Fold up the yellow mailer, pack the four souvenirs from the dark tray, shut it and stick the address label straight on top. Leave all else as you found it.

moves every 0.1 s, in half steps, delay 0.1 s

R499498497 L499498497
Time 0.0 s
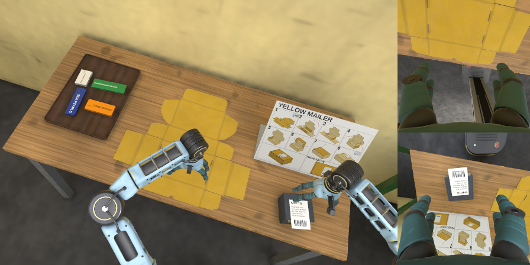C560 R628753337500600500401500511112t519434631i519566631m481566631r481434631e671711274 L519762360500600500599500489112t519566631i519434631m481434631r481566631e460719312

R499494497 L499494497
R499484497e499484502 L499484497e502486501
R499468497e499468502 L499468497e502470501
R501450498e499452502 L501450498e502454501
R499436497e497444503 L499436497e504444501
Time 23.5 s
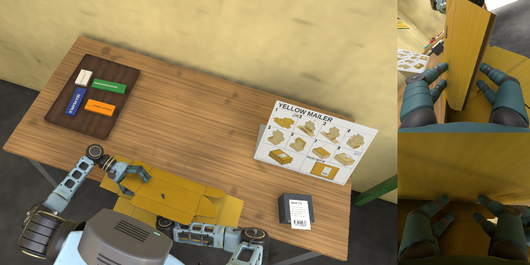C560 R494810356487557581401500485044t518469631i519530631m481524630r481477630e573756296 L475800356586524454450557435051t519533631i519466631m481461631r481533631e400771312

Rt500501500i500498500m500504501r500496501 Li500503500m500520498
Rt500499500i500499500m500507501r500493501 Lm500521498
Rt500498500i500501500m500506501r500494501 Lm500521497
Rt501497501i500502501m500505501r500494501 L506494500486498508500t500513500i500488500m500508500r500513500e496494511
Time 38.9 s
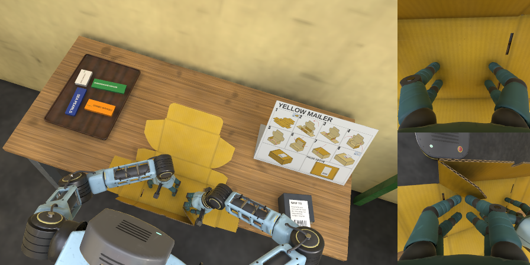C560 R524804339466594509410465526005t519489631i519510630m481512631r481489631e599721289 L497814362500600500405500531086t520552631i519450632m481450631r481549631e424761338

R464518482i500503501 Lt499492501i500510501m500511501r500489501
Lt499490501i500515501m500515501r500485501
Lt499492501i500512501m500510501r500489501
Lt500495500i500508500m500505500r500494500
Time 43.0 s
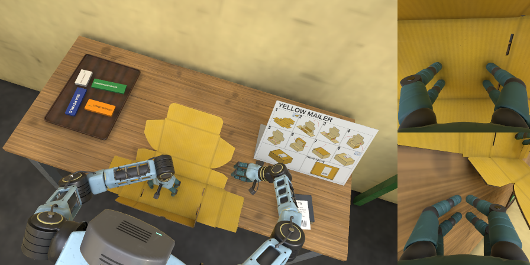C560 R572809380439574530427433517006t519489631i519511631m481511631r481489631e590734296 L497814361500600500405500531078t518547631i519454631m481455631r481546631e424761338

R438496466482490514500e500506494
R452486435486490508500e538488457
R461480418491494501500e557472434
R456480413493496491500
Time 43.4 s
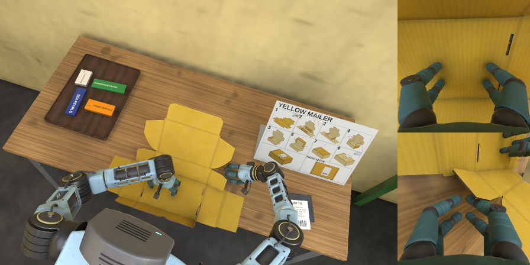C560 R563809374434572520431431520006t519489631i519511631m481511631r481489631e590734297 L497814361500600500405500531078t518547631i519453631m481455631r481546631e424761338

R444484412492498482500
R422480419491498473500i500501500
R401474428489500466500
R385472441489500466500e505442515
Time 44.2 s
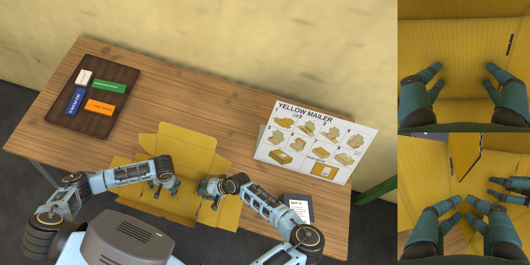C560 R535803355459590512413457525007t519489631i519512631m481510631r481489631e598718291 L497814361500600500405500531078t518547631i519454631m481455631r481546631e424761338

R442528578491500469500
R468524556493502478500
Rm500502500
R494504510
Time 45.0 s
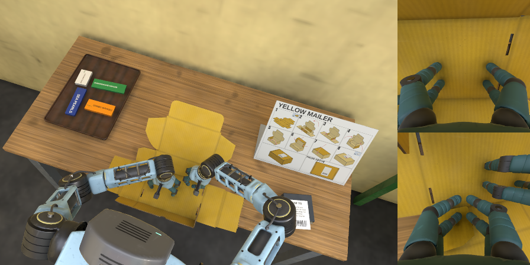C560 R526807366475597507407474527007t519489631i519512631m481512631r481489631e582718310 L497814361500600500405500531078t518547631i519453631m481455631r481546631e424761338

R529474442507500522500m500499500
R557472423509500531500
R581478424510500536500e590506376
R595494448509500533500m500492498e568516391
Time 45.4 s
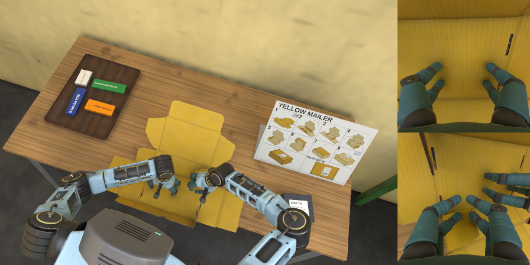C560 R531803358464593511411462525007t519489631i519512631m481520633r481489631e591717301 L497814361500600500405500531078t518547631i519453631m481454631r481546631e424761338

R595504481507500526500m500486496 L496508499
R582502497502500516500m500480495 L497482503500496500500
R566496500m500472493 L497454507500494500500
R542496497m500467491 L499448508
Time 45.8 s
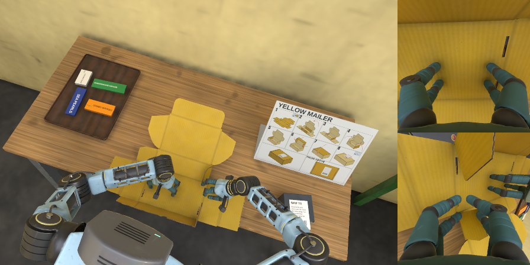C560 R545802354450585515417448522007t519489631i519512631m481524634r481489631e601719285 L496813361500600500405500530081t518548631i519452631m481452631r481548631e424761338

R519492496m500490497 L499464504500496500500t500502500i500498500m500498500r500502500
Rm500502501 Lt500501500
Rm500507503 Lt500501500
Rm500506502
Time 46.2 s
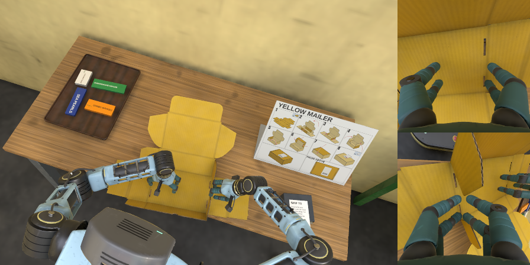C560 R549801354450586514418448523007t519489631i519512631m481506629r481489631e602719282 L497807362500600500404500528083t518550631i519450631m481451631r481550631e424760339

hold
hold
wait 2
L498500499
hold
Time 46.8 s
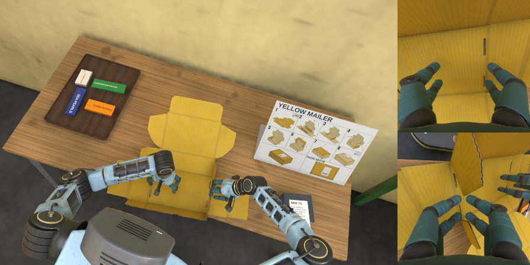C560 R549801354450586514418448523007t519489631i519512631m481511631r481489631e602719283 L497807362500600500404500528084t518550631i519450631m481450631r481550631e424760339

hold
hold
hold
R487472499498502493500t500488500i500512500m500513500r500488500 L490460488t500489500i500511500m500511500r500489500
R478444502496500483500t500476500i500524500m500525500r500476500 L480422475499500497500e478482519
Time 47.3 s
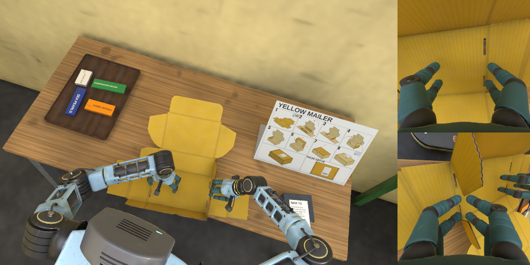C560 R549801354450586514418448523007t519488631i519512631m481511631r481488631e602719283 L497807362500600500404500528084t518550631i519450631m481450631r481550631e424760339

R460422504493500474500t500466500i500534500m500535500r500465500 L451396455497500490500t500489500i500511500m500511500r500489500e433462530
R445418505489500468500t500471500i500530500m500530500r500470500 L418400441495500481500t500489500i500511500m500511500r500489500e388460517
R427422506486500463500e463436574 L378430427488500470500t500488500i500512500m500511500r500488500e329464477
R415434508486500458500 L350464421483500459500t500488500i500512500m500512500r500488500
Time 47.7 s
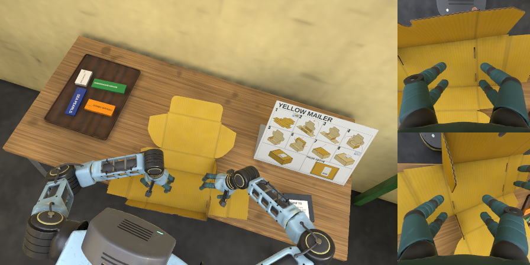C560 R543790354463592511411461526074t519454632i519544632m481544632r481456632e601713286 L489792356507600500404507527056t518535631i519463631m481463631r481537631e415755342

R403456508487500454500 L336488420481502454500t500488500i500512500m500512500r500488500
R394482509487500454500 L336500420479502453500t500487500i500513500m500513500r500487500
R404514506489500462500 L346514415480504452500t500487500i500513500m500513500r500487500
R423544505492500471500e404502589 L360532412480506447500t500494500i500513500m500513500r500487500
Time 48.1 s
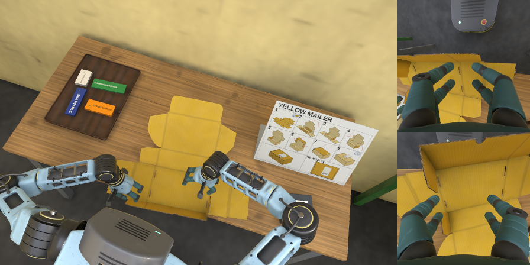C560 R528783356487599504405486528084t519450631i519550631m481550631r481450631e590704302 L464790343532594490409534526026t518520632i519477632m481477632r481523632e378744327

R446566501495500481500 L391564422483502449500t500494500i500506500m500506500r500494500
R466578500497500486500 L423598438489496451500i500506500m500506500r500494500
R480582501 L449616455492492459500t500494498i500506497m500507497r500494497
R489578500 L466618461494494466500t500499500i500503500m500503500r500498500
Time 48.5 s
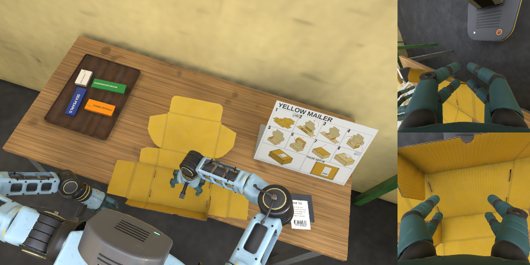C560 R519794356499600500404499528084t519450631i519550631m481550631r481450631e576705314 L448800330558579481424561523010t518512631i519487632m481487632r481513632e362708317

R494558498 L478588468496498477500i500501500m500501500
R500534496 L489550479r500501501
hold
hold
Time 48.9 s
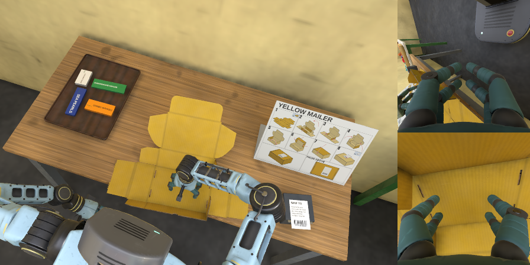C560 R517803356500600500404500528084t519450631i519550631m481550631r481450631e573711317 L445814325568570480433571520007t518512631i519489631m481489631r481512631e362717315

hold
hold
hold
hold
R503498497
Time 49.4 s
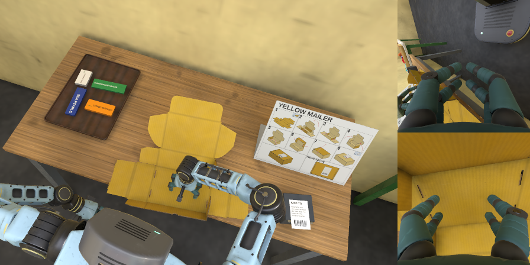C560 R518803356500600500404500528084t519450631i519550631m481550631r481450631e573712317 L445814325568570480432571520007t518512631i519489631m481489631r481512631e362718315

hold
R504498495
hold
hold
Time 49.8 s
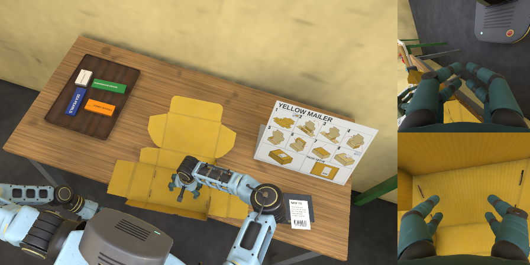C560 R518803356500600500404500528084t519450631i519550631m481550631r481450631e573712317 L445814325568571480432571520007t518512631i519489631m481489631r481512631e362718315

hold
R519518512500490500500 L522502498500494500500
R538536523500482500500 L541506499500490500500
R547550529500478500500 L558508499500486500500
R544552525502480501500e498526499 L562508500500484500500
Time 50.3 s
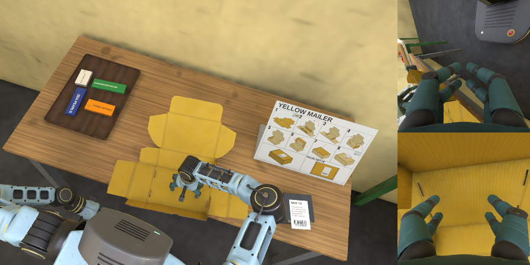C560 R520805357500600500403500524084t519450631i519550631m481550631r481450631e573713316 L447815325569570482432571518007t518512631i519489631m481489631r481512631e362720314

R528548515 L560506500500484500500
R514540508 L556504504500486500500
R504524500501498498500 L539490532501490503500
R501512498 L525472568502494505500
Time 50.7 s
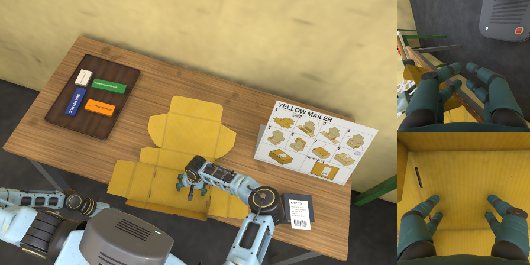C560 R526813361500600500401500516084t519450631i519550631m481550631r481450631e573717316 L457816326570570487431571512007t518512631i519489631m481489631r481512631e363728314

L525452597503498514500
L536440608504500523500
Rt500501500 L561440605506500530500
L583444596506498534500m500499500
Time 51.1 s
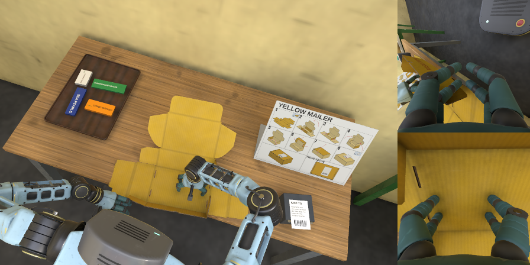C560 R526814361500600500401500516085t519449631i519550631m481550631r481450631e572718317 L461810338566575489426567512007t518512631i519489631m481489631r481512631e365731317

L602456591507498533500
L613470580507498533500
L623488543506500534500m500498500
L626504501507500537500
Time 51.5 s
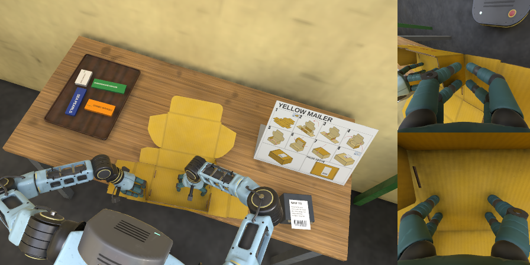C560 R526814361500600500401500515085t519449631i519550631m481550631r481450631e572718317 L475803354551585492416552513007t518512631i519489631m481490631r481512631e379746326

L610518459508500540500m500499500
L584528438509500538500
L549522446507500526500i500498501
Rt499501500i500499500 L524514466i500497501m500501500
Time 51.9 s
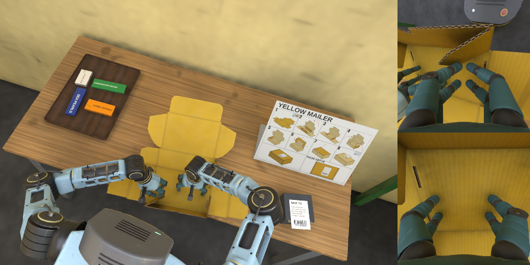C560 R526814361500600500401500515085t519450631i519550631m481550631r481450631e572718317 L493805352532594494407533514006t518512631i519490631m481488631r481512631e401757336

hold
hold
Rt500501500 Li500498500
hold
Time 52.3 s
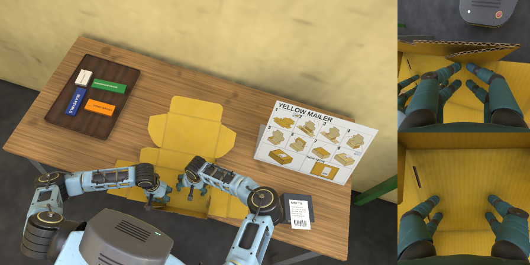C560 R526814361500600500401500515084t518450631i519550631m481550631r481450631e572718317 L495807348527596496405527515007t518512631i519488631m481489631r481512631e406759336

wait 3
L500502500
hold
Rr500499500 Li500500501
hold
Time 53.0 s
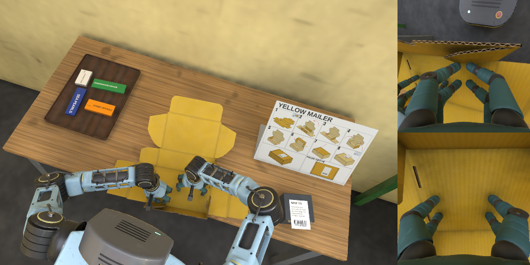C560 R526814361500600500401500515084t518450631i519550631m481550631r481450631e572718317 L495807348527596496405527515008t518512631i519487631m481489631r481512631e406759336

Rt500501501r500499501 Li500501500
Ri500498501
hold
Rr500499500 L489492513498500493500
Rt501502500 L470480538496500481500
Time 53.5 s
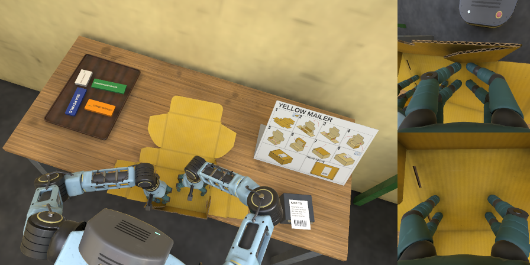C560 R526814361500600500401500515084t518450631i519550631m481550631r481450632e572718317 L495808348527596496405527515008t518512631i519488631m481489631r481512631e406759336

L438472551494500470500
Ri500498500 L404472544495500464500i500501500
L378474533495500464500
Rt500501500 L362470524497500469500
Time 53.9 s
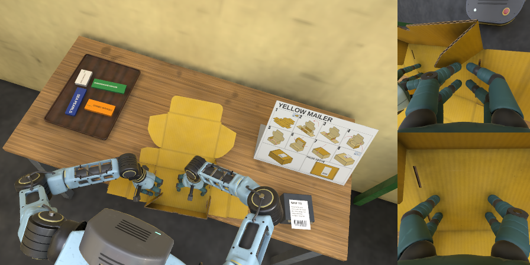C560 R526814361500600500401500515084t519450631i519550631m481550631r481450631e572718317 L485804355542591493410542514007t518512631i519489631m481489631r481512631e394754333

L368474544501500470500
L384486578507498466500
L410504618511496466500i500499500
L433518648516492470500
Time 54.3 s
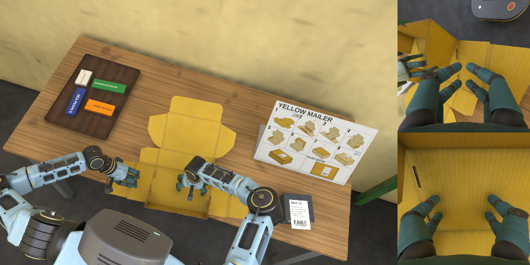C560 R526814361500600500401500515084t519450631i519550631m481550631r481450631e572718317 L465800363557582494420558514007t518512631i519489631m481489631r481512631e373740324

L459524658514492480500e536534524
Rm500501500 L486528655511494489500e566554545
L508530651e592558561
L525532647504498500500e613552573
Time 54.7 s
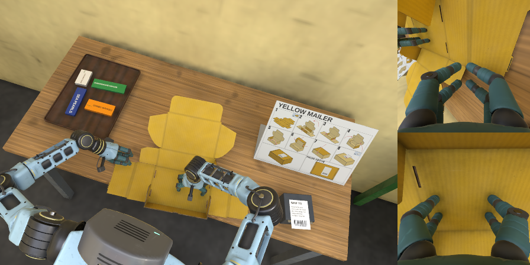C560 R526814361500600500401500515084t519450631i519550631m481550631r481450631e572718317 L458804388567574501427566516008t518512631i519488631m481489631r481512631e376742326

Rt499502500 L533530632e622534579
Ri500498501 L533526615
L526518583
L516510547
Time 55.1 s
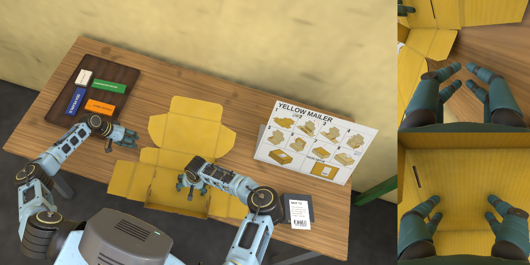C560 R526814361500600500401500515083t518451631i519550631m481550631r481450631e572718317 L461809410568574502427567516008t518512631i519488631m481489631r481512631e394749339

Rr500500499 L510504519
Rt500500501
hold
L503500499500500500500
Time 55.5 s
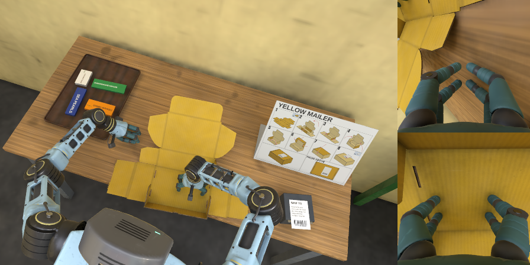C560 R526814361500600500401500515083t518451631i519550631m481550631r481450631e572718317 L463809414567574503427566516008t518512631i519488631m481489631r481512631e401749343

Rm500501501r500500501
Rt501500500
hold
Rm500501500
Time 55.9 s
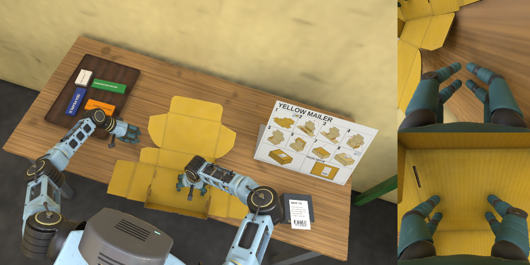C560 R525814361500600500401500515083t518451632i519550631m481550631r481450631e572718317 L463810414567574502427566516008t518512631i519488631m481489631r481512631e402749343

hold
Rt500499500
L503498499
Ri500499500
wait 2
Rt501499500 L534504494489504496500
Rt501499500i500499500r500501500 L562510483477508493500
Rt501499499r500501499 L561512459475510493500
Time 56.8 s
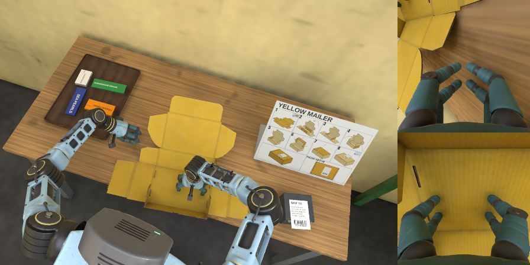C560 R525814361500600500401500515083t518450631i519550631m481550631r481449631e572718317 L464810414567574501427566516008t518512631i519488631m481489631r481512631e403749343

L536508434482508497500
L506496417491504501500
Rt500498500m500501500 L491484407498502506500
L493472401501500513500
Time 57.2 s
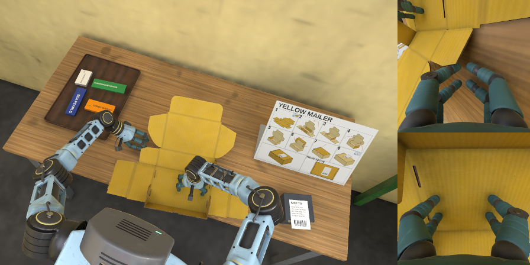C560 R526814361500600500401500515084t519450630i519550631m481551631r481450630e572718317 L471811406569571490429570511007t518512631i519488631m481489631r481512631e405751343

L507464398502500522500e416478468
L534456395504502529500
L559452396503502531500
L580456398505502532500
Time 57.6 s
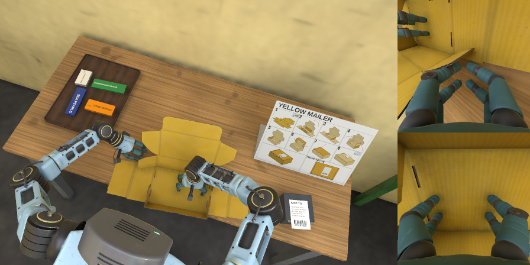C560 R525814361500600500401500515084t519450631i519550631m481550631r481450630e573718316 L472806390561579491422562512007t518512631i519489631m481489631r481512631e391749336

Rm500501500r500500501 L595466408505500532500
Rt500501501i500505501 L614484439507502533500m500495501
Rt500501500i500508500 L622506478507502537500
Ri500506500 L608532514507502537500
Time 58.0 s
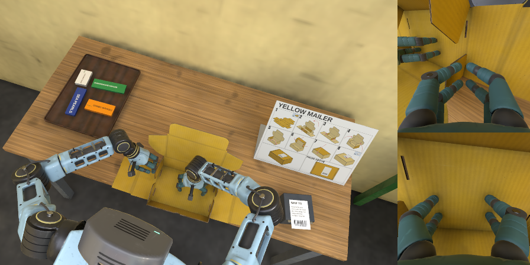C560 R526814362499600500401499515081t519448631i519545631m481551631r481450631e573718316 L485801376546589493412546513007t518512631i519489631m481490631r481512631e395749340

Ri500506500m500499500 L587544529506500534500
Ri500507500r500499500 L555536525505500526500
Ri500508500 Lm500498501
Rr500498500 Lm500498501
